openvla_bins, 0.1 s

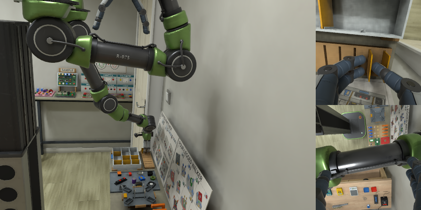R -106 -232 737, -8 95 30, 98 2 20, 126, tips 0 -75 146, 12 74 147, -12 74 147. L -81 303 1668, -7 95 29, -19 -30 93, 10, tips 0 14 145, 12 -13 146, -12 -13 146. Base. Camera 1625, 8 -95 -30

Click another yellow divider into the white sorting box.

128 128 128 128 128 128 255 128 128 128 128 128 128 128 128 128 128 128 128 128 128 128 3 128 128 128 128 128 128 128 128 128 128 128 128
